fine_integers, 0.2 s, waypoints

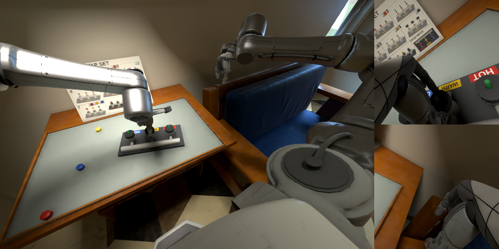R 569 -483 228, 0 0 -100, 97 -26 0, 29, tips 14 20 134, 17 82 135, 7 47 80, -11 43 71. L 549 -82 90, 0 1 -100, -100 4 0, 23, tips 14 -22 134, 16 -75 135, 7 -49 68, -11 -46 61. Base. Camera 126 -44 503, 62 -35 -70, -49 -87 0
56883,-48304,22784,24948,19078,43,2852,1352,1958,13369,1664,8191,13512,717,4669,7966,-1057,4343,7123,54871,-8190,9008,-21719,22608,52,2319,1394,-2238,13404,1583,-7497,13529,705,-4857,6789,-1139,-4639,6077,0,0,0

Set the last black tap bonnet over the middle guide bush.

56944,-48274,22755,25077,18951,-19,2929,1370,1880,13391,1666,8202,13512,718,4670,7977,-1058,4369,7061,55003,-8190,9029,-17177,26237,-47,2504,1390,-2112,13402,1587,-7603,13529,703,-4859,6780,-1058,-4597,6113,0,-1,3
